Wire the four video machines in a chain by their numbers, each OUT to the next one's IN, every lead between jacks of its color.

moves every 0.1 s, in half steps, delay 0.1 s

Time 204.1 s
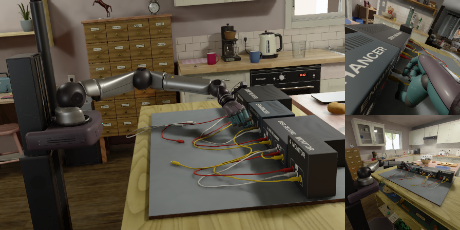C516 R567620613539587471506466406010t517529606i518565608m507544574r490540566l479539560e459575681

R402474498508514499500
R382488501512524497500
R370498504516532497500
R364502507520538496500e438476547
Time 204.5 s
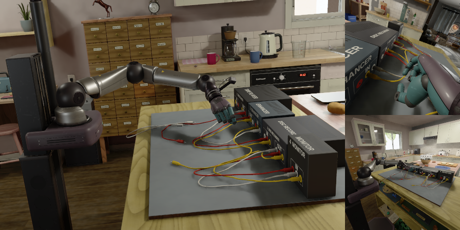C516 R550617613537588471495471404011t517528606i518566608m507544574r490540566l479539560e449568690

R362506507522540494500e437476543
R362506507519542492500
R362506507519542492500
R362506505519542492500
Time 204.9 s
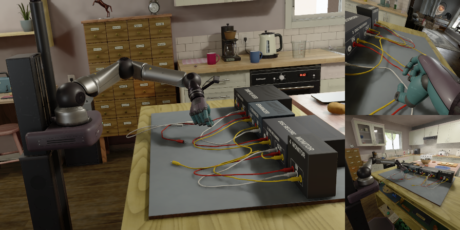C516 R527618614535590474472483405011t517528606i518566608m507544574r490540566l479539560e437564696

R362506505519542490500
R370506504517540489500
R384506505515536489500
R408504503511530491500t500502499i500497499
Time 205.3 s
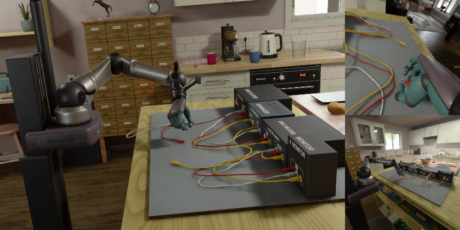C516 R505619614535591475451495413011t517528606i518566608m507544574r490540566l479539560e426559701

R430504504510522495500t501509497i501491496m500500498r500500498l500500498
R456502501506514498500t500504499i500496498m499500500r501500500l501500500
R476500500t501509497i501492497m500500498r500500498l500500498
Rt500498501i500500501m500500501r500500501l500500501
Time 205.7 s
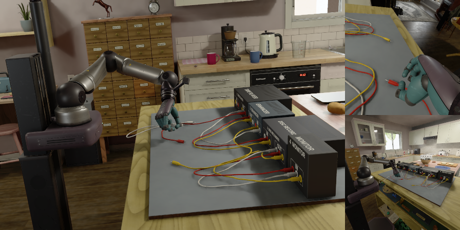C516 R496620615534591476442500418001t518535604i519559605m506544573r490540565l479539559e422557702

R496500498500502500500t501503499i501495499m500500499r500501499l500501499
R498500498t499495503i499505503m500500502r500500502l500500501
Rt499496502
R500500498t499493502i498508502
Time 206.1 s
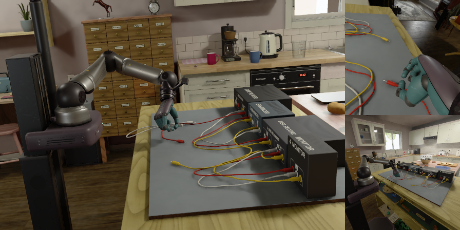C516 R496620615534591475442500419004t518533606i518561607m506544574r490540566l478539559e422557702

R504508494
R507520491t500497500
R513536487i500501500e522528498
R519550484500502498500t500505500i501495500
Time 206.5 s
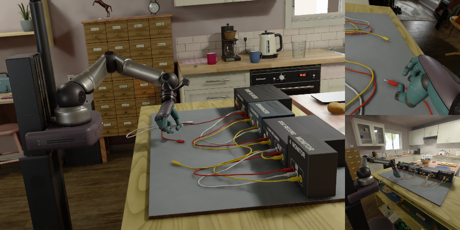C516 R497623614534591475442500419011t517529606i517565608m506544574r490540566l478539559e424559702

R519554484t500505500
R515550487i500495500
R509534489t500502500i500495500
R504522494i500495500
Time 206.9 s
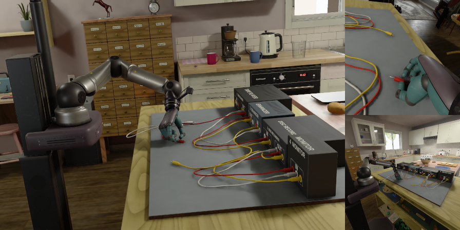C516 R500631612534590475441500419003t517534607i518559608m506544574r490540566l478539559e428564701

Rt500501500i501495500
R500504498t500500499i500498499
Rt501506496i502493495m500500498r500500498l501500498
Rt501512493i502488492m500500497r500500497
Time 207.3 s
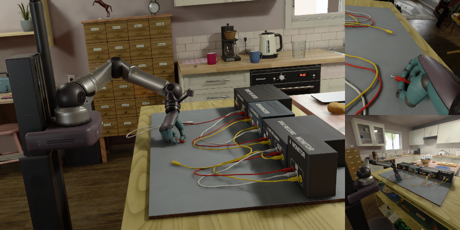C516 R500632612535590475441500419001t518534605i519557607m506544574r490540566l479539559e429565701

Rt502514493i503487493m500500497r500500497l501501497
Ri500486493m500500497r500500497
Rt502514494m500500497r500500497l501500498
Rt502514493m500500497r500500497l500500498
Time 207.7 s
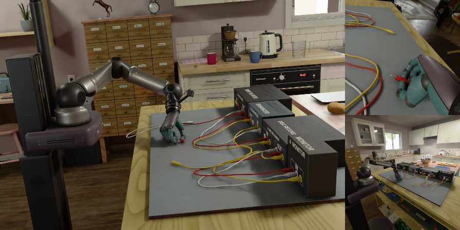C516 R500632612535590475441500419000t518535605i519555607m507544570r490540562l479540556e429565701

R498496500m500500497r500500497l500500498
R498488500
R500472500i502487492m500500497r500501497l500501498
R504452500498498500500t502512494i502489493m500500497l500501498
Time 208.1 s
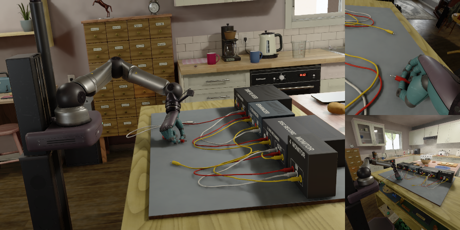C516 R500631612534590475441500419000t517535606i519555608m507544566r490540559l479540553e429564701

R520438500496492502500t502508496i501493496m500500497l500501498
R548432504492484507500t501506497i500495497m500501498r500501498
R581440506487476511500i501495497l500501499
R605458508481468514500m500501499r499501499
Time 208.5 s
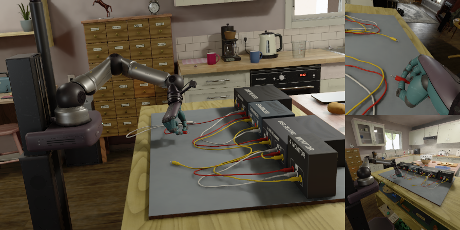C516 R507620613534591474447495415000t518535606i519556608m507545563r490541556l478541551e430560700

R619474511479464512500r499502499
R625484512477462510500i501493496e551542480
R625486512477460510500t501508496i501492495e550544478
R625486512477460510500t501510495i502490494e548546476
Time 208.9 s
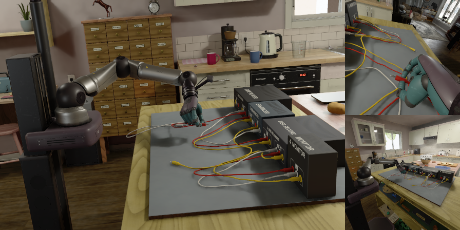C516 R528617615533589469467481408001t518535606i519556608m507545563r490543556l478542551e438566696

R625486512477460508500t501511495i502489494e550544472
R625486512474460506500t502513494i503488493e552540468
R623492510474462504500t502514493i503487492e547540466
R619504511476464502500e549544462
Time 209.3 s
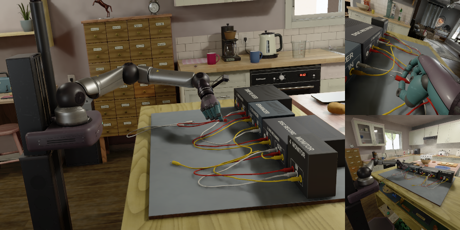C516 R549615618536586464489466407000t518535606i519556608m507545563r490543556l478542551e447573691

R601522508482472499500t502515492i503485491e545548464
R575540506488480499500
R544546503
R522542500
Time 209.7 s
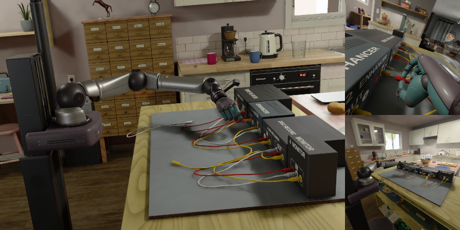C516 R564620620541583462502458409000t518535606i519556608m507545563r490543556l478542551e454580686

R510528497t502511494i502489493
Rt501507497i501493496
R500504498
hold
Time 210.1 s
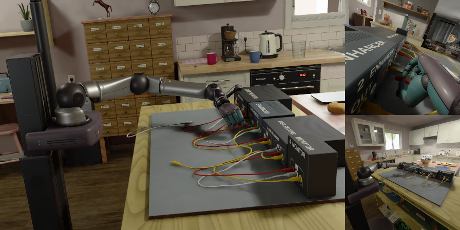C516 R565623620541583462502458409000t518535606i519556608m507545563r490543556l478542551e455583685

hold
R502498498500500504500
R508496497501500508500
R512496499501500510500
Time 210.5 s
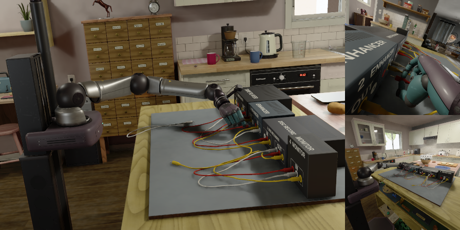C516 R566623620540583462503458409001t518535606i519556608m507545563r490543556l478542551e456582684

R512498499501498508500
R512498499
R512498499500500502500
R512498499500500502500
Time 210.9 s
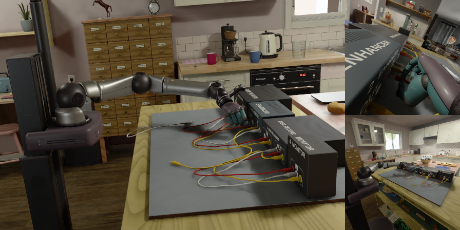C516 R568623620537585462505458409001t518535606i519556608m507545563r490543556l478542551e458581681

R512498499
R512498499
R512498499
hold
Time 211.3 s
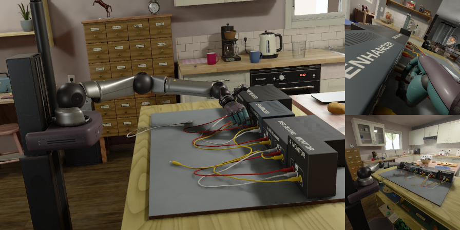C516 R570623620536585462505458410001t518535606i519556608m507545563r490543556l478542551e461582679

hold
Rt502509496i502491495
Rt502510495i502490494
Rt502512494i502488493
